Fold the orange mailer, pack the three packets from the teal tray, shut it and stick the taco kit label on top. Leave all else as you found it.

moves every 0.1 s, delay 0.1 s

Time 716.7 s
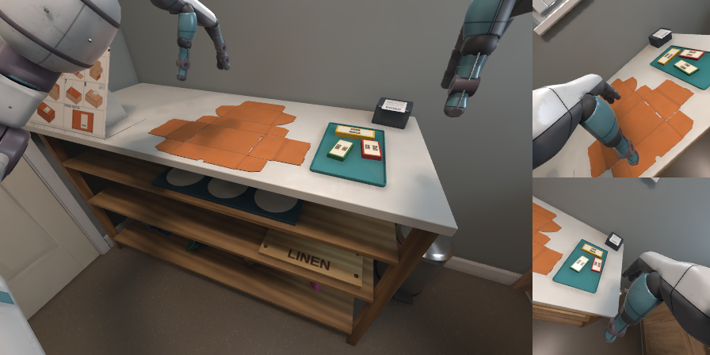C538 R569525332500600500556500583119t521486652i530630654m506630655e634501233 L461533403500600499444499417119t521514652i530370654m506370654e371550335 E534538

hold
E490510
E464533
E431563
E404588
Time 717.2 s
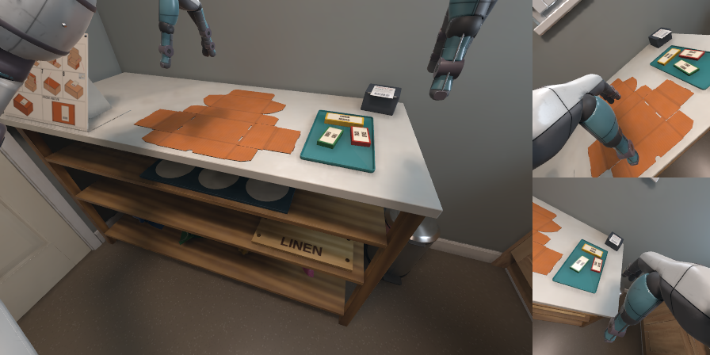C542 R561523338500600500549500587119t521486652i530630654m506630655e634499244 L447531400500600499451500413119t521514652i530370654m506370654e363548325 E529542

E393598
E403589
E433562
hold
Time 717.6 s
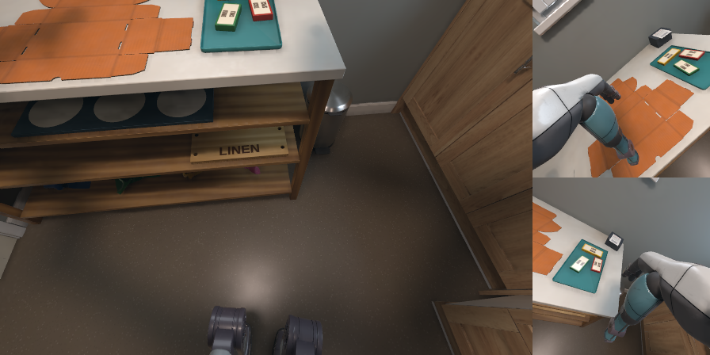C564 R510516358500600500509500600119t521486652i530630654m506630655e615492303 L381524367500600499491500400119t521514652i530370654m506370654e335541265 E505564

hold
hold
hold
hold
hold
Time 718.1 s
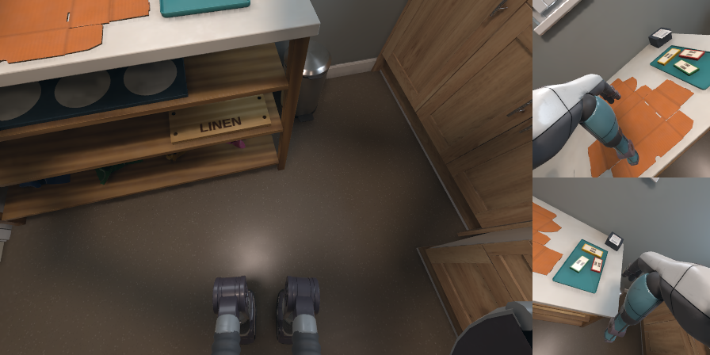C569 R500515360500600500501500600119t521486652i530630654m506630655e609490313 L371522359501600500499500400119t521514652i530370654m506370654e333539253 E500569

hold
R500498500e499503502 L500498500
R500493499e497508506 L500493499e502498503
R500488499e495507508 L500487499e503495505
R500483500e494502506 L500483500e503490504
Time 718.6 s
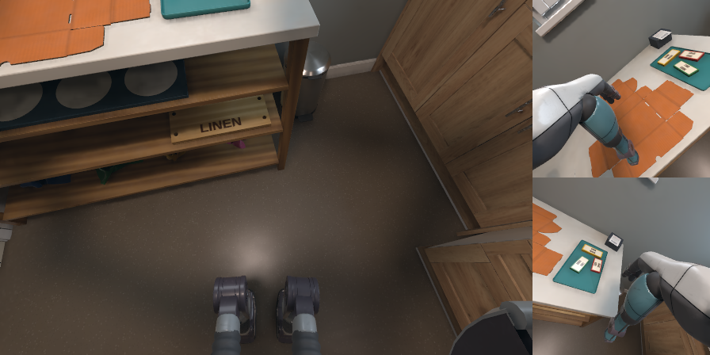C569 R500514360500600500500500600119t521486652i530630654m506630655e609494315 L371522359501600500499500400119t521514652i530370654m506370654e334541254 E500569

R500479500e493499506 L500478499e504487506
R500474499e492495505 L500474499e505485508
R500473499501500500500e493491503 L500474500e504483507
R500479500e495491502 L500479501501500500500e503485505
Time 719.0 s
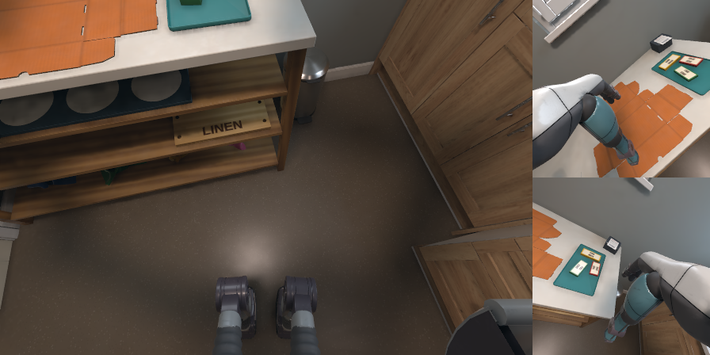C569 R500512362500600500501500600119t521486652i530630654m506630655e606502319 L371520361501600500499500400119t521514652i530370654m506370654e335544259 E500569

R500483500e496491502 L500483500e503487503
R500482500e496489501 L500481500e502484501
R500480500e495488501 L500479500e502481502
R500480500e495488501 L500480499e502482503
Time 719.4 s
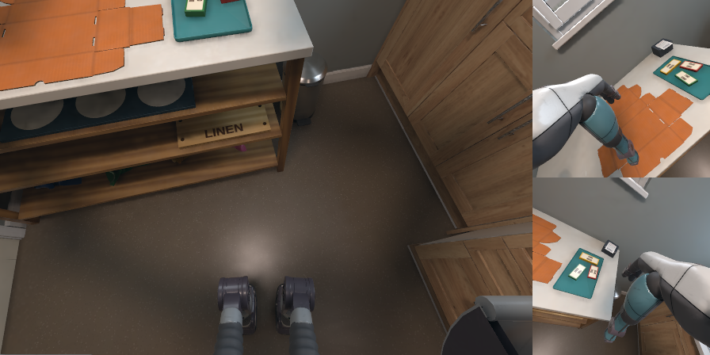C569 R500512364500600501501499600119t521486652i530630654m506630655e604506322 L371520363501600501499501400119t521514652i530370654m506370654e337546262 E500569

R500482500e496489500 L500483500e502485502
R499485500e497490500 L500485500e502486501
R499482500e496488500 L500482500e502483501
R500481500e497487500 L500480500e502482501
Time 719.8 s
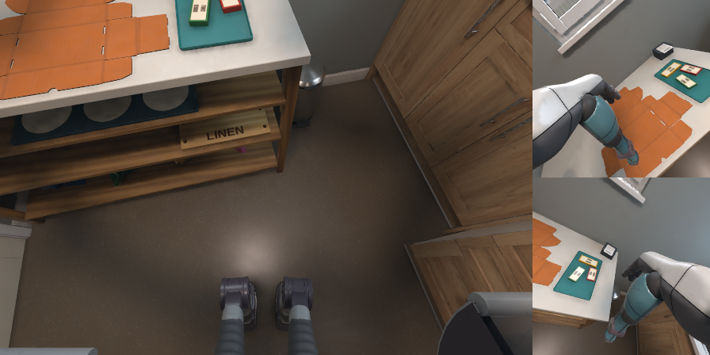C569 R500512366500600501501499600119t521486652i530630654m506630655e602509324 L371520365501600500499500400119t521514652i530370654m506370654e337546265 E500569

R501480500e497486499 L500479500e502481501
R501479499e496486499 L500479500e502482501
R500481499e496487499 L500481500e502483501
R499484500e497488499 L500484500e502484500
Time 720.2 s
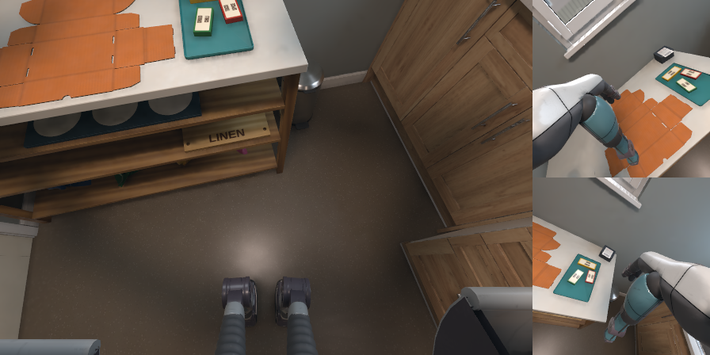C569 R500512368500600501501499600119t521486652i530630654m506630655e601512326 L371519367501600501499501400119t521514652i530370654m506370654e338547268 E500569

R499483501e496488499 L500483500e502483500
R500482500e496488499 L500482500e502483500
R500484500e496490498 L500484499e502484499
R500483500e495490498 L500483500e503483499
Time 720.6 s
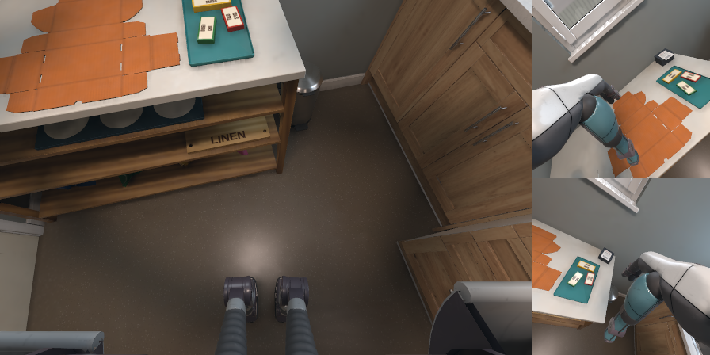C569 R500513371500600501501499600119t521486652i530630654m506630655e599515329 L371521370501600501499501400119t521514652i530370654m506370654e339548271 E500569

R500484501e495490497 L500483501e503481497
R500490501e497494496 L500489501e502483495
R500496502499500500500e495502499 L500497501499500500500e502491497
R500502502e494509502 L500502502e502499501
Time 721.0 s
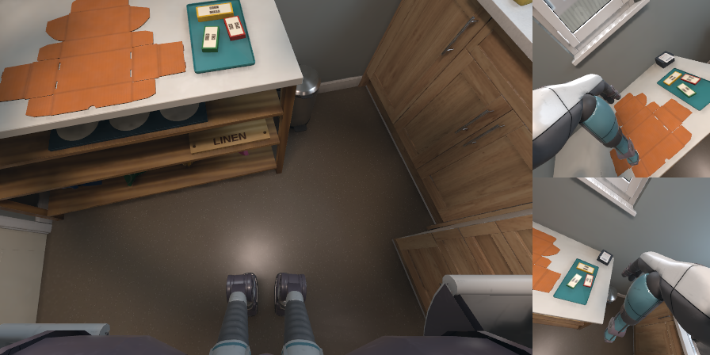C569 R500518376500600501501499600119t521486652i530630654m506630655e597522332 L371526375501600500499500400119t521514652i530370654m506370654e340552275 E500569

L500503502
hold
R500497499
hold
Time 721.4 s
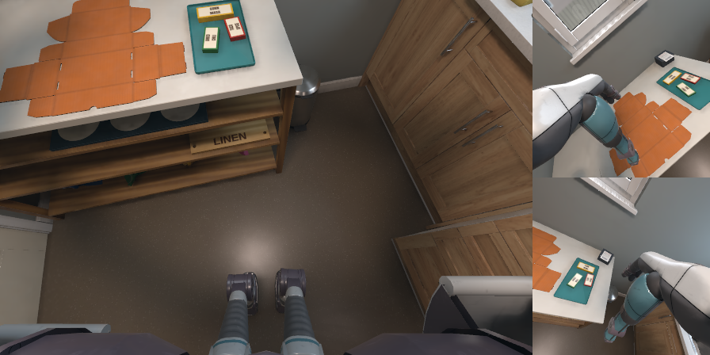C569 R500519377500600500501500600119t521486652i530630654m506630655e596525333 L371527376501600499499499400119t521514652i530370654m506370654e341552275 E500569

B500500501
B503498507
B508496517
B513493529
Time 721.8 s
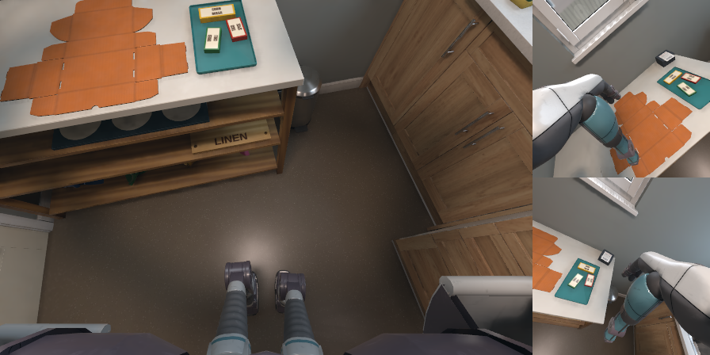C569 R500519377500600500501500600119t521486652i530630654m506630655e597525333 L371527376501600500499500400119t521514652i530370654m506370654e341552276 E500569

B519490539
B524488549
B527486558
B530485565
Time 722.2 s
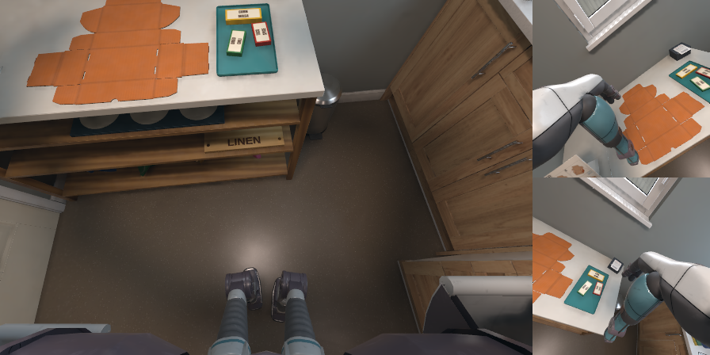C569 R500519377500600500501500600119t521486652i530630654m506630655e598525330 L371527376501600500499500400119t521514652i530370654m506370654e341552277 E500569

B533484570
B536483575
B537482578
B537482578
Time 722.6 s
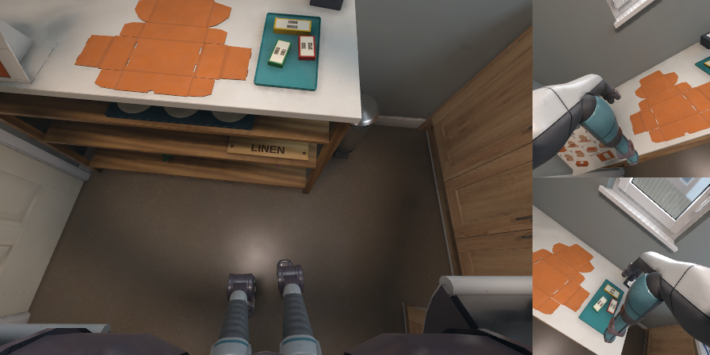C569 R500519377500600500501500600119t521486652i530630654m506630655e598525328 L371527376501600500499500400119t521514652i530370654m506370654e342552278 E500569

B536483576
B535484574
B533484570
B530485563
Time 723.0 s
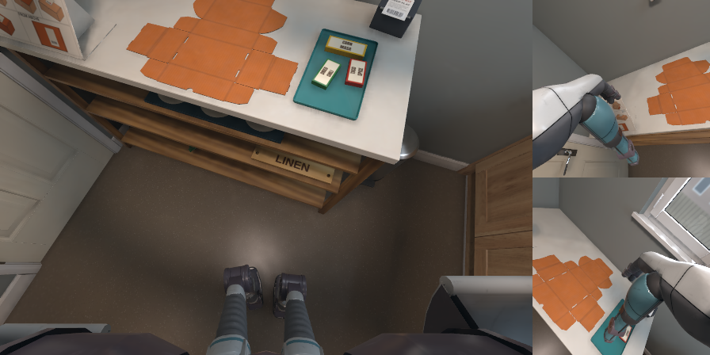C569 R500519377500600500501500600119t521486652i530630654m506630655e598525329 L371527376501600500499500400119t521514652i530370654m506370654e341552277 E500569

B526487555
B522489547
B517491537
B512494526
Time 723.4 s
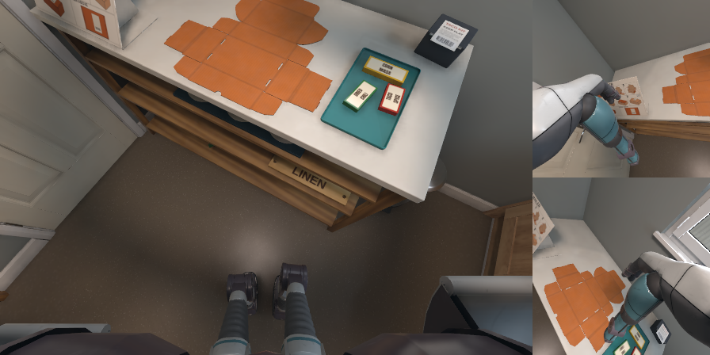C569 R500519377500600500501500600119t521486652i530630654m506630655e597525330 L371527376501600500499500400119t521514652i530370654m506370654e341552276 E500569

B506496515
hold
hold
hold
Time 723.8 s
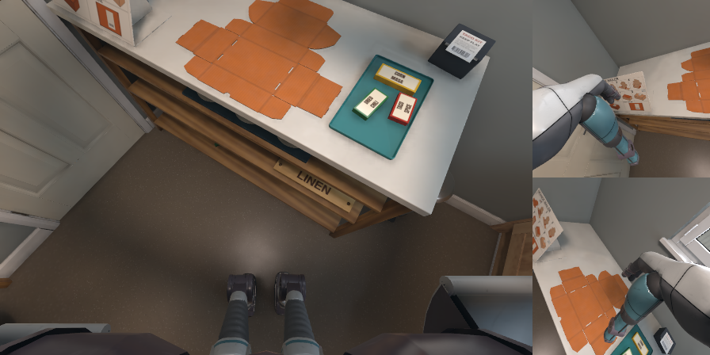C569 R500519377500600500501500600119t521486652i530630654m506630655e596525333 L371527376501600500499500400119t521514652i530370654m506370654e341552275 E500569

hold
hold
E500499
E498485
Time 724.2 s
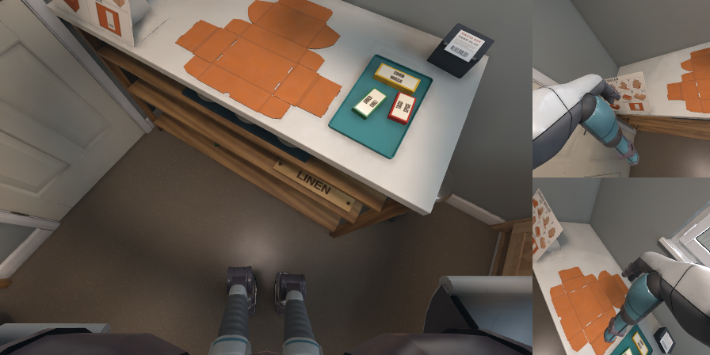C569 R500519377500600500501500600119t521486652i530630654m506630655e596525333 L371527376501600500499500400119t521514652i530370654m506370654e341552275 E500569

E496458
E494427
E492409
E492412
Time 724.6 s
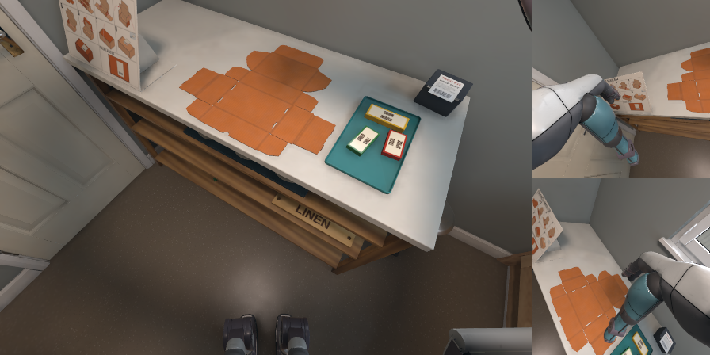C558 R497522374500600500499500600119t521486652i530630654m506630655e594528332 L368530370501600500501500400119t521514652i530370654m506370654e340555269 E499558

E494436
hold
hold
hold
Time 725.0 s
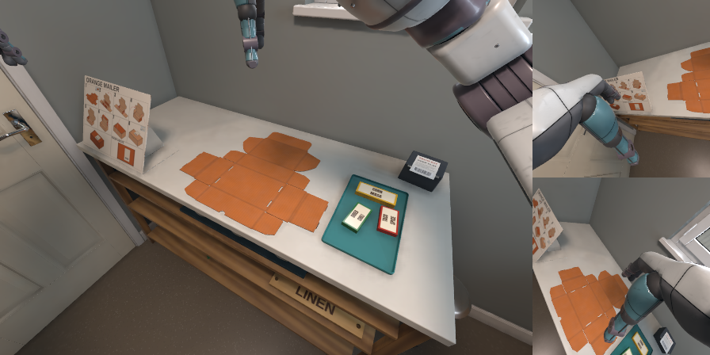C542 R494528371500600500496500600119t521486652i530630654m506630655e592533331 L365535364501600500504500400119t521514652i530370654m506370654e339561262 E498542

hold
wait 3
Lt511494502i500495498m500498500
Lt549464500i502486494m500486498
Lt573427482i505467481m500467491
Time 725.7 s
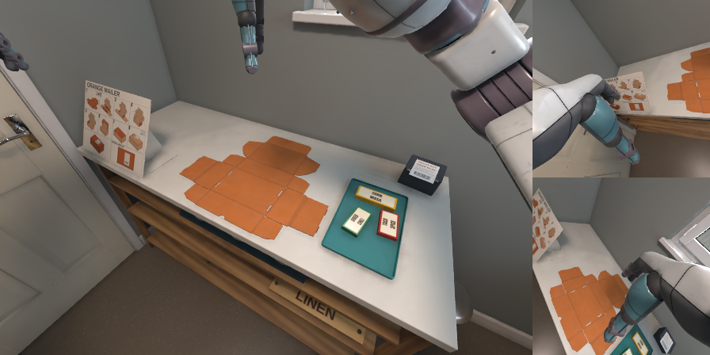C542 R493528371500600500496500600119t521486652i530630654m506630655e591533331 L365536364501600500504500400119t527511653i530369653m506369655e339561262 E498542

Lt562397457i507458470m500456482
Lt511392441i505469476m501461479
Lt482425455i503483484m501473480
Lt475461477m500486488
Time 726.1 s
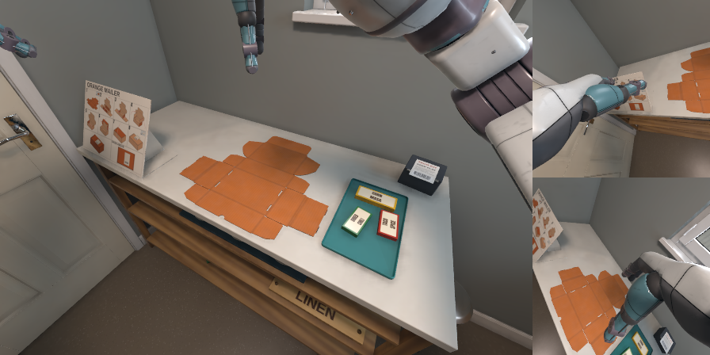C542 R493528371500600500496500600119t521486652i530630654m506630655e591533331 L365535364501600500504500400052t596397607i536328627m506321636e339561262 E498542

Lt489488491i501500499m500493493
Lt491494498i500500499
Rt511506502i500505498m500502500 Lt498498498i500500499
Rt549536500i502514494m500514498 Lt495497498i501494492
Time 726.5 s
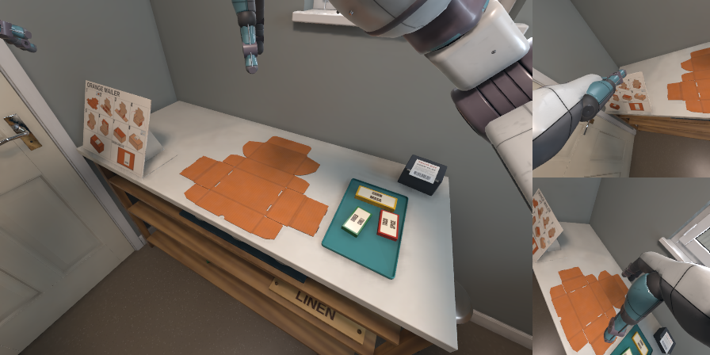C542 R493528371500600500496500600119t521486652i530630654m506630655e591533331 L365536364501600500504500400033t576374592i537330628m506311626e339561262 E498542

Rt573573482i505533481m500533491 Lt496498500
Rt562603457i507542470m500546481 Lt497499501
Rt511608441m501540479
Rt482575455i503516485m501523484
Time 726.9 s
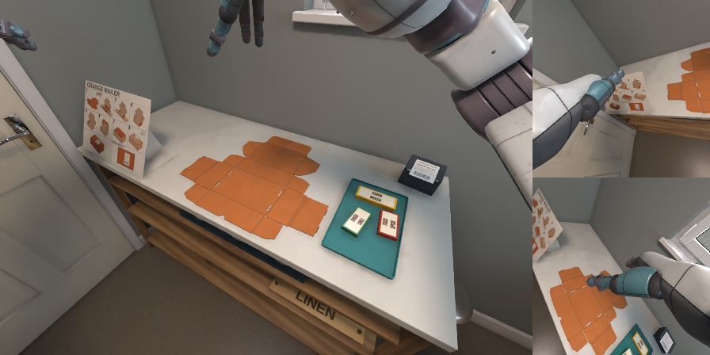C542 R493528371500600500496500600077t602569627i535664634m506670642e591533331 L365536364501600500504500400033t573372592i537326624m506311626e339561262 E498542

Rt475538477i501507493m501513487 Lt501500500
Rt489512491i501505495 Li500501500
R501501500t492506497i500502497 L500501500t501500500i500496495
R507519497501498500500i500501499e522499492 L508517508501505500500
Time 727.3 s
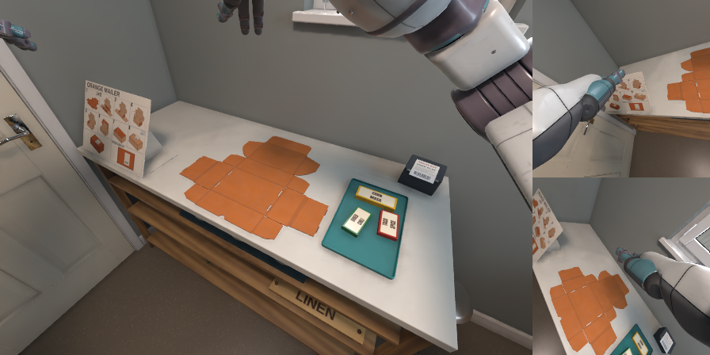C542 R493528371500600500496500600036t578625593i537674624m507689626e591533331 L365536364501600500504500400033t575373592i537328626m506311626e339561262 E498542

R517544492503494501500t495502500i501503495e546507482 L518541519503511499500t499500500
R525560489503492501500t499500500e552528479 L526556525503515498500t497499500
R527563489503492502500i500501498e547541478 L527557526503515498500t496498500i500501500
R525563489503492502500t499500500i500499500e545543474 L526558527503515499500t498499500
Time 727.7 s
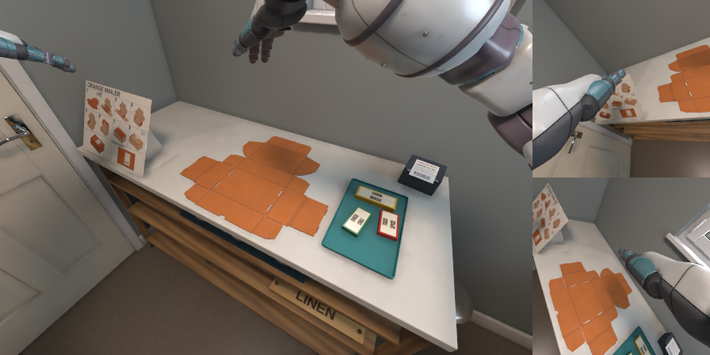C542 R501547367499600504487496599034t573628592i538675623m507690625e606538326 L373553372503600503487504401034t574373592i537325623m506311626e340569260 E498542

R523562488503492502500t499500500i500499500e544541470 L525559526504515499500t501500500
R523562488503492502500i500504495e543538466 L524558525504515498500t501500500i501494493
R524564487503492501500e541537463 L524559525504515498500
R524561488503492501500e539533460 L525556526504516498500t498499500
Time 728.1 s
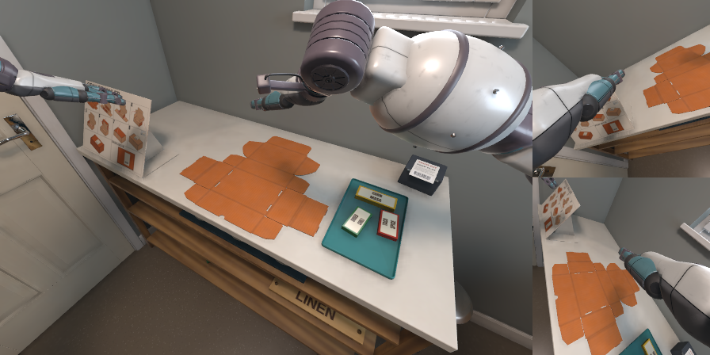C542 R511575363496599509475490596032t572628592i537672626m507690625e626556313 L384579383506600507465509407033t574372592i537327625m506311626e345582261 E498542

R524563489503492501500e538529457 L526557526503515498500t501500500i500501500
R525563489503492502500i500499500e536526454 L526559526503515498500t499500500i500500499
R524563489503492502500i501503495e533522454 L525559526504515499500i500501500
R524562489503492501500e531518454 L524557526504515499500i501495493
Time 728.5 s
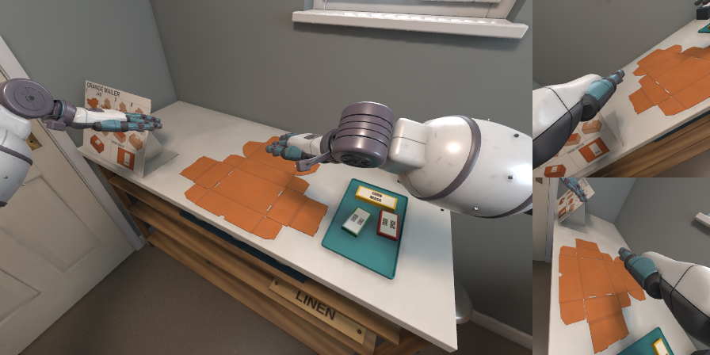C542 R521602358494599514464485592032t572628592i537672626m507690625e642569294 L395605394511599510444515418032t573372592i537328626m506311626e353595266 E498542

R524562488503492501500e527513455 L524557525504515499500
R524562488503492502500e523510457 L525558525504515498500
R523562489503493502500i500499500e519509461 L524558525503514499500
R518558493502495501500i500503495e511511473 L518554519503511500500
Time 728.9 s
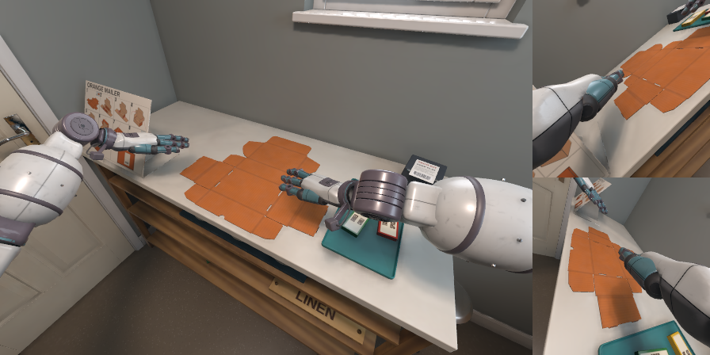C542 R531629353490598518453480586033t572628592i537674624m507690625e654576275 L406630406517598513428521434033t572372592i537326624m506311626e366606275 E498542

R510552496501497501500e503514484 L511550512502506500500
R503545498e498517492 L504547504501503500500i500501500
R500538499e496516496 L500538501i500496495
R500530500e496514498 L499530500
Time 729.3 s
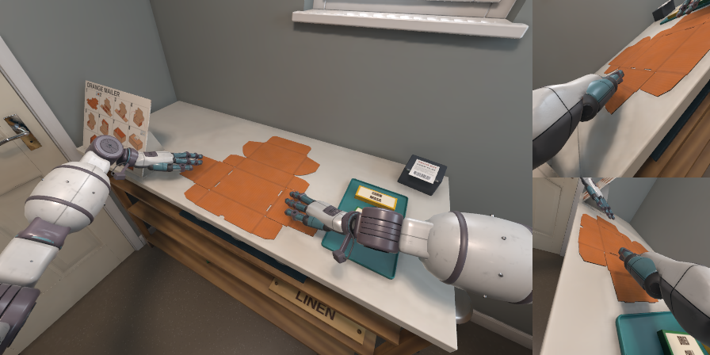C542 R535650351488598519450478584033t572628592i537674624m507690625e656582267 L411651410518597513422523442032t572372592i537328626m506311626e376612280 E498542

R500522500e497510499 L500523500
R501513500i500499500 L501513500
R501506500i501502496m500499501
R500505500499500499500i501502496m499499502 Li501498497
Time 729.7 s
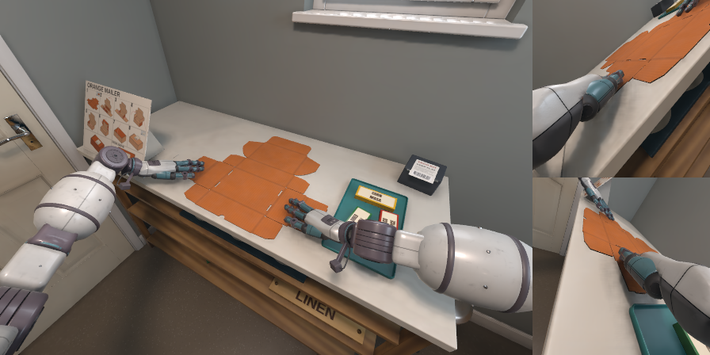C542 R535658352487597520450476583035t572628592i537675622m507690624e655586266 L411659411519597514422524442035t572372592i537324622m506310625e378615280 E498542

Ri501502496m499498503 Li501498496
Ri501498501 Li501498496
R501501501i502502496 L500502500i501498496m500501502
Ri502502496 L500503500i501498495
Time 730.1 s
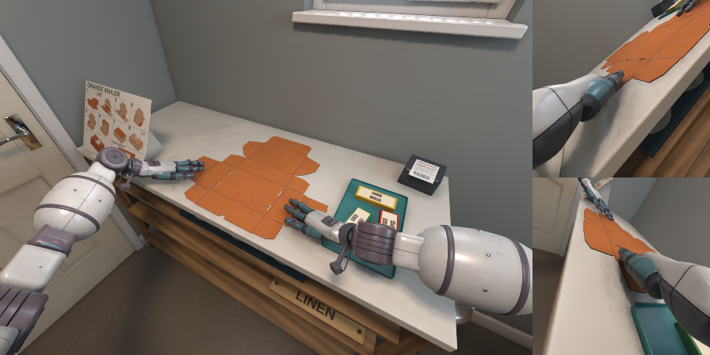C542 R535658351487597521450475583035t572628592i537676621m506691624e655587266 L411659411519597515422524442035t572372592i537324621m506310625e378616279 E498542

R504501503498499498500i502502495m500497503 L500503496499498501500i502498495m501502502
R508501507498496498500i501502495m500497504 L501502490499496501500i502499496m501501500
R512501511498494499500 L500502484499495502500i500500499m501501501
R514501513498494499500i499500500 L501501481499494501500i499502503m501504504
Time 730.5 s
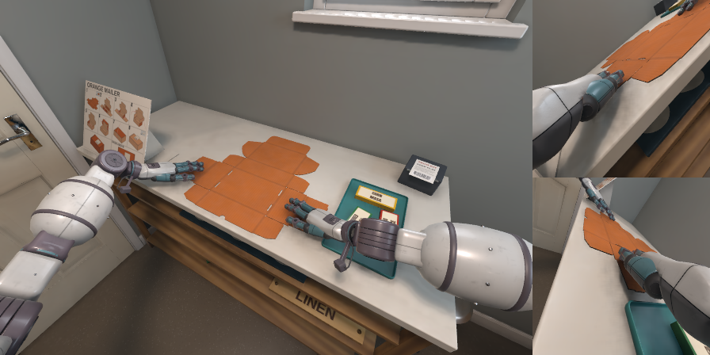C542 R537658353487597520446476581036t572628592i538678618m507691624e655585266 L411659408518597515425524438037t572372592i539322617m506308623e377617276 E498542

R515501515498493499500m498497503 L501501478499492501500i499502504m501504505
R517501517498492499500i499499503m498498502 L502501476499491501500m501505507
R518501519498492499500i500499502m498497503 L503502474499491501500m501505506
R517501520498491500500m497495505 L505502474499492500500i500500501m501506506
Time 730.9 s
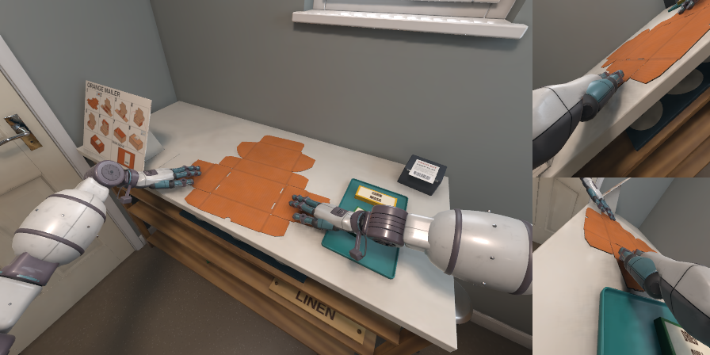C542 R544658359485597519437476574036t572628592i537678618m507692623e657578267 L411659398516597517433523429036t572372592i538323619m506308623e371620264 E498542

R516501520498491500500m497494506 L505502474499492500500m501503504
R515501521498492499500 L506503474498491501500m501505505
R514501520498493499500m497495506 L507502475498491501500
R514501519498493499500m497494507 L508502476499492500500i500499498m500504504
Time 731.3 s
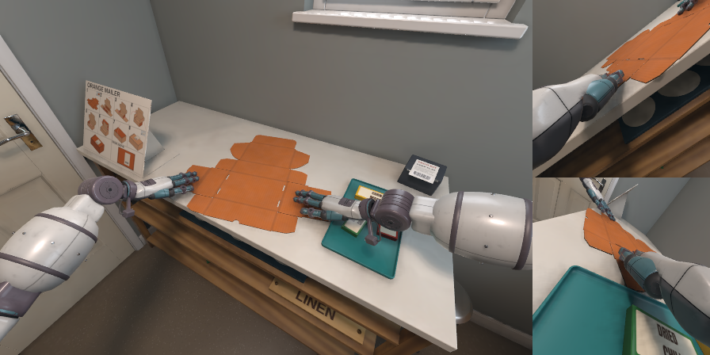C542 R550658367482597517427476564035t572628592i538677619m507690625e657569272 L414659387514597519443524421036t572372592i538322619m507309624e365623250 E498542

R513501520498493498500e494493513 L507503476499492501500i500501500m500506506
R512501521497492498500m498495506e493506510 L509502476498491501500
R512503521497491499500e493512508 L510502476498491500500m499506507
R512503521498491499500 L511503475498491500500m499506507
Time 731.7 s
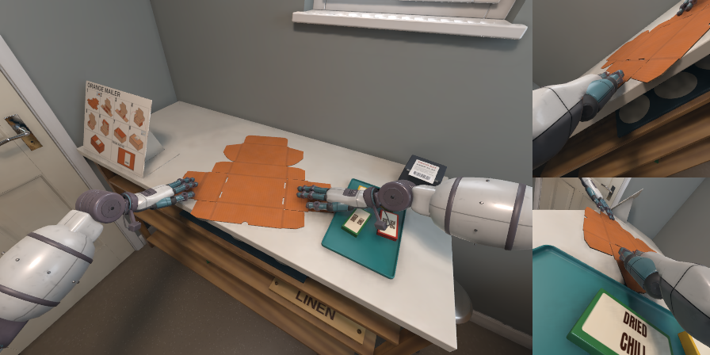C542 R555658375481597514419476554035t572628592i538677619m506690625e655566277 L417659377511597521454524414035t572372592i538323619m507310625e363625239 E498542

R510502521498492499500m498494507 L512502476498491501500
R508502519498493499500 L511502479498492501500
R506502517498494499500 L509502482498493501500
R505502514498495498500m498495506 L508503485498494501500
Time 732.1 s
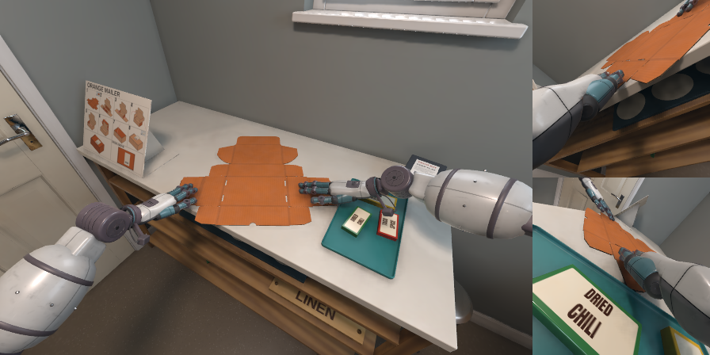C542 R558658383478597512413475543035t572628592i538677619m506690625e652573280 L422659368509597523465524410035t572372592i538323619m506310625e365629229 E498542

R503502511498497498500m497495505 L506503489498496500500
Rm497494506 L504502495498498500500
Lm500506507
L500502500
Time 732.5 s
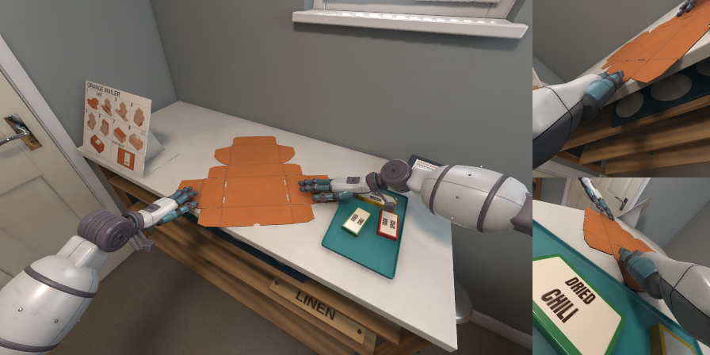C542 R560658386478597510411476539035t572628592i538677619m506690625e649575283 L424659364508597523470524408035t572372592i538323619m506310626e367632225 E498542

hold
R501499501 L500496500
R501492501m497493507 L500481501498502500500
R500484502 L502470507498509501500
R499479502499499499500m499496504e502485503 L505467517498519501500m500498498
